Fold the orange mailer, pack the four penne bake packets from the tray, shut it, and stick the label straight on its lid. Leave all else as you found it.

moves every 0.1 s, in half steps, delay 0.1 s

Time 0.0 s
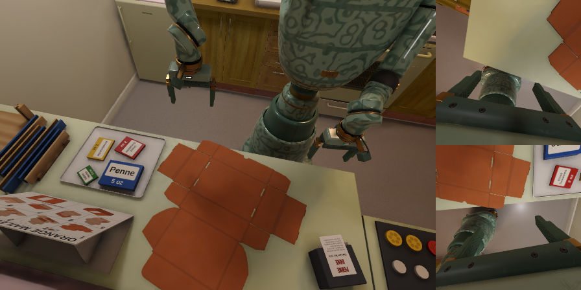C555 R485627377500600500400500507110e472529434 L600659348501600500400501507110e646621401

hold
Le507500493
Le521496481
Le529494475
R501498501 L501498501
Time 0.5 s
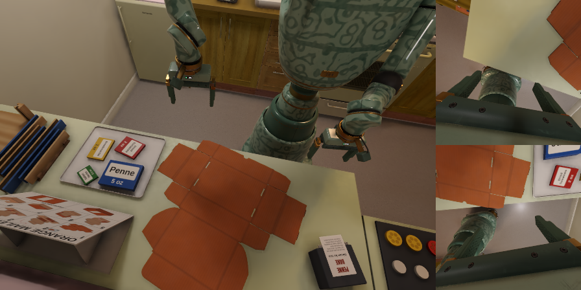C555 R485627377500600500400500507110e472529434 L600659347501600499400501507110e649621398

hold
hold
hold
B500499498
B502496488
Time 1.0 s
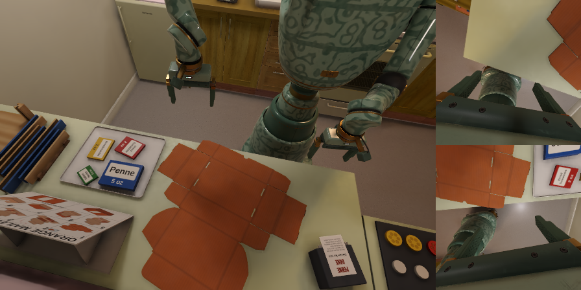C555 R485627377500600500400500507110e472529434 L600659348501600499400501507110e650621397

B505492472
B508487456
B509482444
B510479435
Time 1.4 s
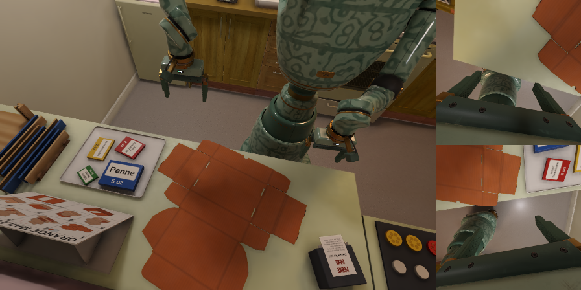C555 R474627387499600500401499516110e465529448 L586659347500600500401500516110e638621390

B511478428
B511478428
B511479433
B509481441
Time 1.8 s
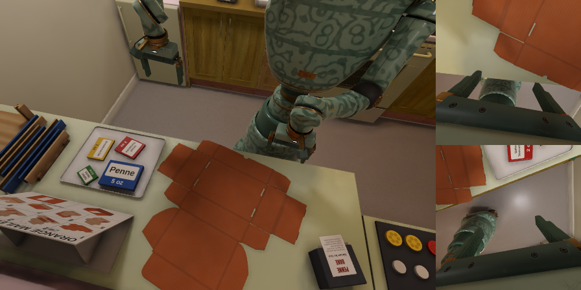C555 R456627409500600500406500534110e459529467 L559659349500600499406501534110e621621383

B508485451
B505490466
B503495483
hold
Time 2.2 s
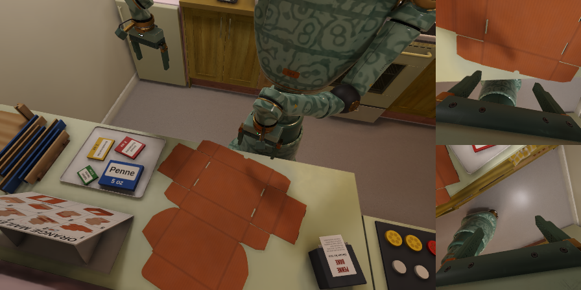C555 R445627429500600500412500547110e456529486 L538659355501600499412501547110e604620379

hold
hold
hold
hold
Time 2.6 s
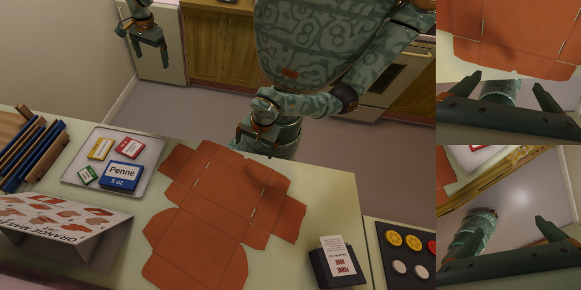C555 R445627429499600500412500548110e456529487 L537659355500600499412501548110e603621379

hold
R494498500499504501500
R484500499497508500500e499516513
R476502499496512499500e498532520
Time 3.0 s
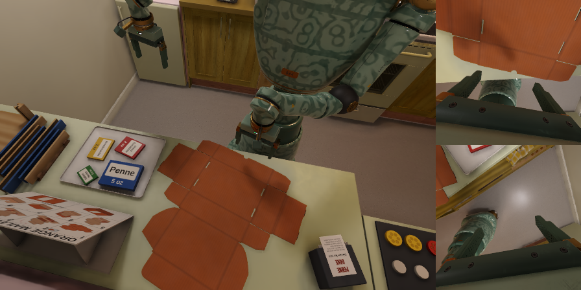C555 R444627429499600499413499549110e456529487 L537659355500600499412500548110e603621379

R469504498493516499500e499542530
R463506495491520497500e499550530
R462510491490522496500e498564526
R463518487490524493500e498574520
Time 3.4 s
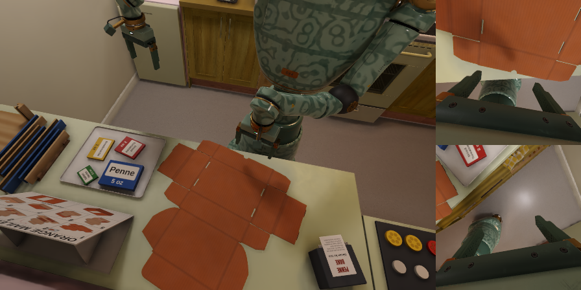C555 R436628428501600493421505561110e456540493 L537659355500600499412500548110e603620379

R467524477490522490500e496586510
R472528465490520487500e496594496
R482530449490518485500e495598479
R494534434491514483500e493598455
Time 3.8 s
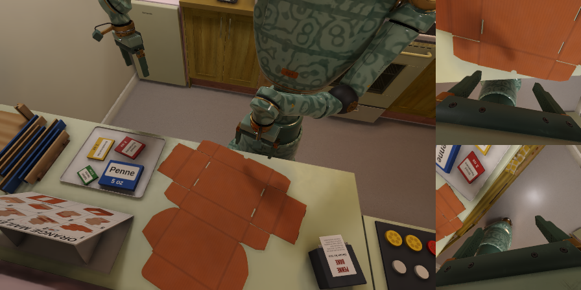C555 R430634421509598485432517572110e455560493 L537659355500600499412500548110e603620379

R505530411493510482500e491592431
R515522392494504480500e492582410
R527510376497496483500e495568390
R537492363498490487500e499546374
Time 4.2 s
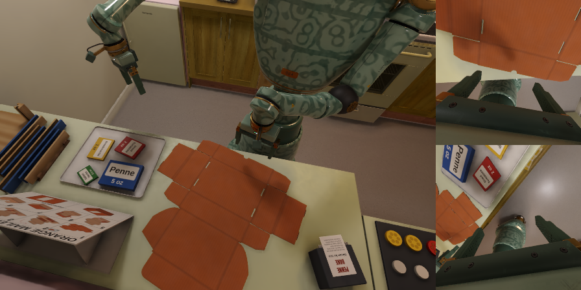C555 R433639399523596481438529572110e453577474 L537659355500600499412501548110e603621379

R542474358501486490500
R548456357504484496500
R551440360506480503500
R551424369506478508500
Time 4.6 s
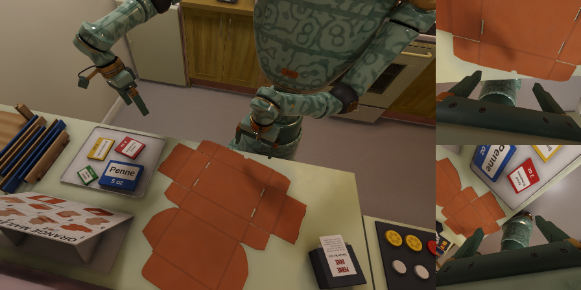C555 R443631369528595487430529565110e456580444 L537659355500600499412501548110e603621379

R550412381506478514500
R549404397506480517500
R545400413506482520500e539426404
R539402427505486521500
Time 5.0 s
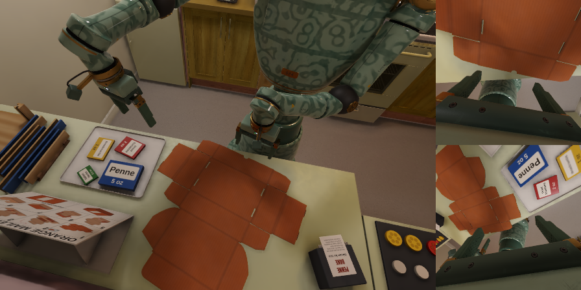C555 R452614349521598495420520556110e462571424 L537659355500600499412501548110e603620379

R531408441503488523500
R529420455503490520500
R523432467503492517500
R516446477502494513500
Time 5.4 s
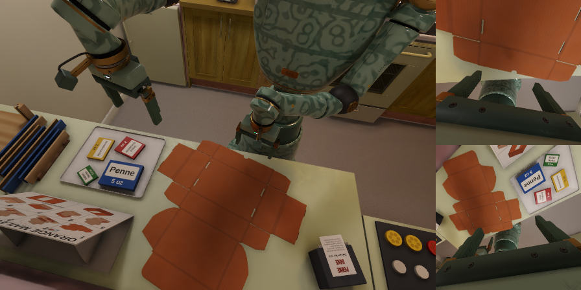C555 R459596337506600499413505550110e470557409 L537659355500600499412501548110e603620379

R511464486500496508500
R506484494
hold
hold
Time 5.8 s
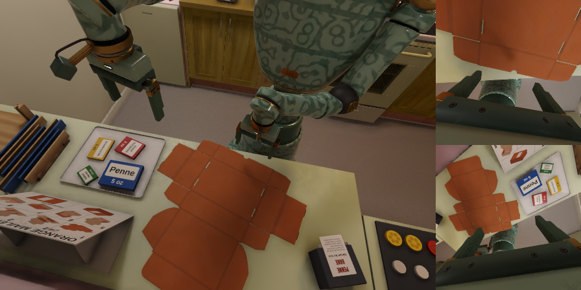C555 R460589335500600500412500548110e474551404 L537659355500600499412501548110e603621379

L504482484500500500460
R501498501 L509464464500500500460
L511446445500500500460
L515434432500500500460e484478465
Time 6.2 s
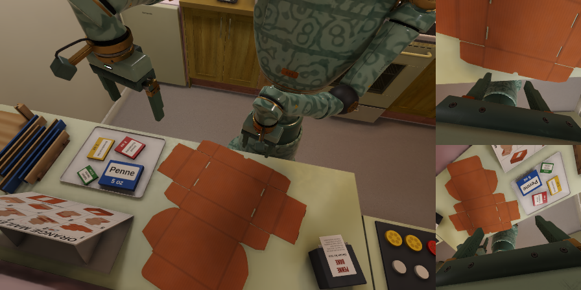C555 R460589335501600500412501548110e474551405 L538652348500600500412500548059e602619377

L517428427500500500460e496468435
L517426425500500500469e516452402
L517426425e528434383
L518426426e534422386
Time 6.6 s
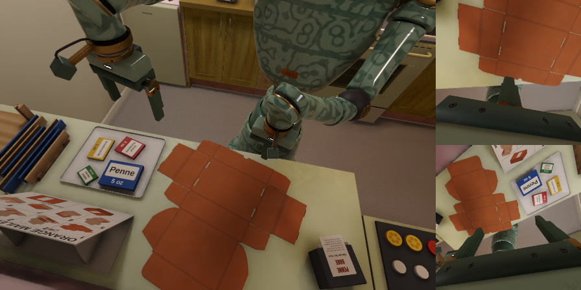C555 R460589335501600500412501548110e474551405 L542637333500600499412500548000e604609359

L520426427e532414397
L518426426e529410412
L518426426e524408426
L517426427e518406437
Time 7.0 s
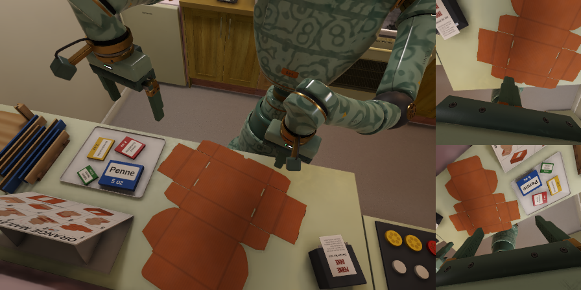C555 R460589335501600500412501548110e474551405 L545624319500600500412500547000e609596344

L517426427e513406449
L515426426500500500500e505414463
L517426425e494424475
L517428427e488426483
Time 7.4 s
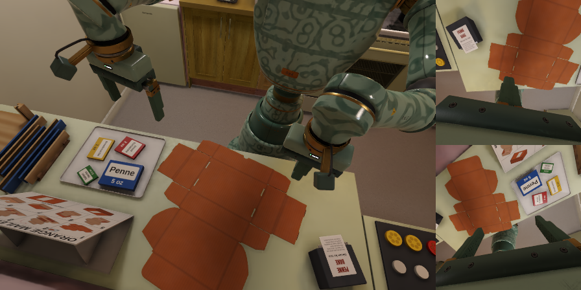C555 R460590335501600500412501548110e474552405 L549606301500600500412500547000e611573332

L517426427e481426491
L515428429
L513442443
L508460460
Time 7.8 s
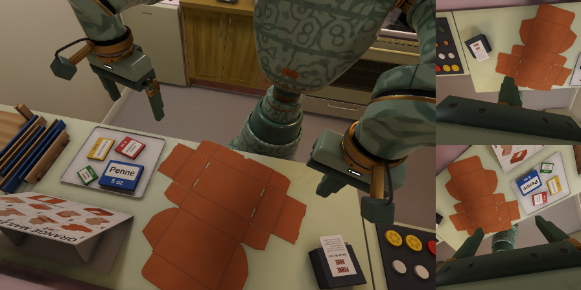C555 R460589335501600500412501548110e474551405 L552593288500600501412500547000e607561331

L504478479
hold
hold
hold
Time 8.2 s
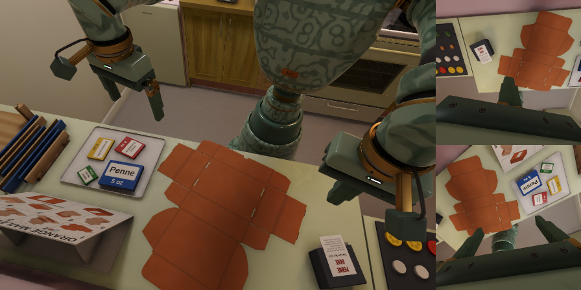C555 R460589335501600500412501548110e474551405 L553589284500600500412500548000e603555332

hold
R501504501 L501506501
R500514500501500501500e496514499 L501514501e503516494
R500524500e490526499 L500524500e505526491
R500534500e486538500 L500534500e507536487
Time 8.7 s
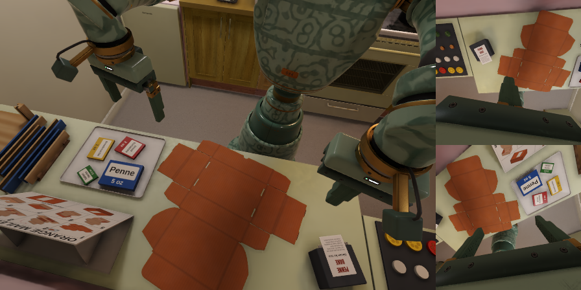C555 R460591335500600500412500548110e474552404 L553591285500600500412500548000e604557331

R499538499e484542502 L500540500e510540487
R500548503e483546503 L501548501e511544486
R501542501e484542502 L501542501e508538486
R500534500e486536500 L500534500e508532486
